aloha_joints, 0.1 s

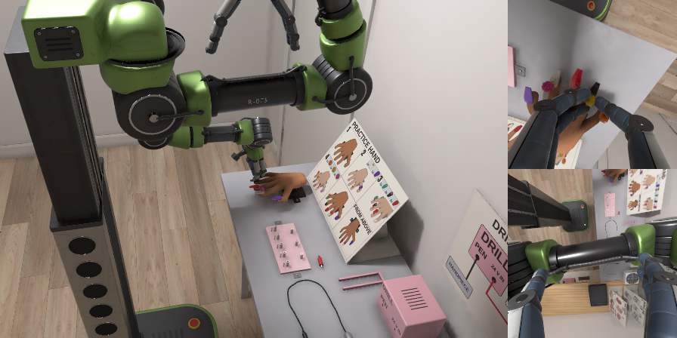R joints -5 81 125 -4 115 2, 277 -197 1628, 0 0 -100, 100 0 0, 126, tips 0 -75 146, 12 74 147, -12 74 147. L joints 5 -6 89 -35 -86 -75, 424 305 866, 11 -6 -99, -25 96 -9, 5, tips 0 11 145, 12 -11 146, -12 -10 146. Torso joints 808. Base. Camera 88 -982 2021, 19 74 -65, 98 -22 3
[0.087, -0.097, 1.548, -0.617, -1.500, -1.302, 0.04, 0.000, 0.011, 0.145, 0.012, -0.011, 0.146, -0.012, -0.010, 0.146, -0.087, 1.406, 2.175, -0.062, 2.004, 0.042, 1.00, 0.000, -0.075, 0.146, 0.012, 0.074, 0.147, -0.012, 0.074, 0.147, 0.808, 0.000, 0.000, 0.000]

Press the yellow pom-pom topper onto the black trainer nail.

[0.088, -0.096, 1.542, -0.613, -1.493, -1.300, 0.00, 0.000, 0.006, 0.143, 0.012, -0.005, 0.143, -0.012, -0.006, 0.145, -0.087, 1.407, 2.176, -0.061, 2.003, 0.041, 1.00, 0.000, -0.075, 0.146, 0.012, 0.074, 0.147, -0.012, 0.074, 0.147, 0.808, 0.000, 0.000, 0.000]
